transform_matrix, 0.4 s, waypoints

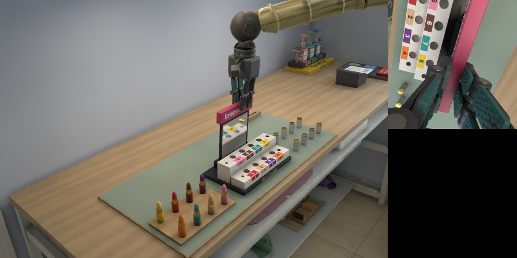R 726 -187 1076, 5 0 -100, 100 0 5, 15. Base. Camera 82 685 1519, 63 -64 -44, -73 -68 -5
matrix: 0.000 0.999 0.046 0.726 1.000 0.001 -0.002 -0.187 -0.002 0.046 -0.999 1.076; gripper: 0.015
base: 0.000 0.000 0.000

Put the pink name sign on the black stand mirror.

matrix: 0.000 0.999 0.043 0.728 1.000 0.000 -0.001 -0.187 -0.001 0.043 -0.999 1.073; gripper: 0.000
